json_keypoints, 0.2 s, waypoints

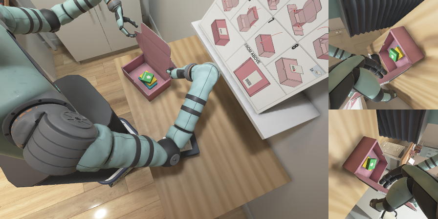R 494 -159 930, 61 51 -61, -74 64 -21, 38, tips 13 14 104, 18 64 105, 4 65 105. L 507 152 932, 57 -55 -61, 78 59 20, 38, tips 12 -14 104, 18 -64 105, 4 -65 105. Base. Camera 147 -422 1506, 27 27 -92, 72 -70 1
{"right": {"points": [421.2, -219.7, 1003.9, 515.4, -177.4, 936.4, 472.6, -140.6, 924.4], "thumb": [12.7, 14.1, 104.3], "index": [17.9, 64.1, 105.3], "middle": [3.6, 64.7, 105.1]}, "left": {"points": [438.1, 217.9, 1004.9, 529.5, 169.2, 937.6, 483.9, 134.9, 925.8], "thumb": [12.2, -13.7, 104.5], "index": [17.7, -64.3, 105.2], "middle": [3.7, -64.7, 104.8]}, "base": [0.0, 0.0, 0.000]}

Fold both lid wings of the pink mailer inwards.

{"right": {"points": [422.6, -207.3, 991.0, 513.5, -162.5, 922.5, 478.0, -131.6, 912.5], "thumb": [12.7, 19.1, 104.3], "index": [17.9, 58.9, 105.3], "middle": [3.6, 59.7, 105.1]}, "left": {"points": [439.2, 205.6, 990.3, 526.8, 154.2, 922.0, 489.0, 125.7, 912.2], "thumb": [13.2, -19.7, 104.5], "index": [17.7, -59.4, 105.1], "middle": [3.7, -60.7, 104.8]}}
